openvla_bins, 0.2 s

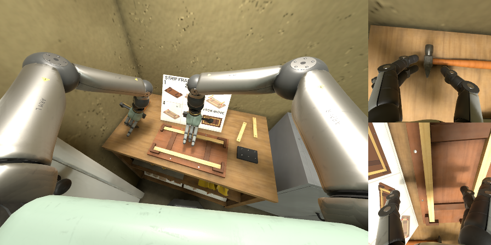R 51 40 712, 0 62 79, -28 76 -59, 126, tips 0 -75 146, 23 101 130, 0 73 147, -23 102 130. L -323 -9 784, -48 43 76, 28 -75 60, 46, tips 0 33 145, 23 -31 147, 0 -31 146, -23 -103 129. Base. Head 5 52. Camera 674, 0 -62 -79

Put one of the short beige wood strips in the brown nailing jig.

136 123 122 128 132 133 251 128 133 128 128 128 128 128 124 128 128 128 128 128 128 128 128 128 128 93 128 128 128 128 128 128 128 128 128 128 128 128 128 128 128 128 128
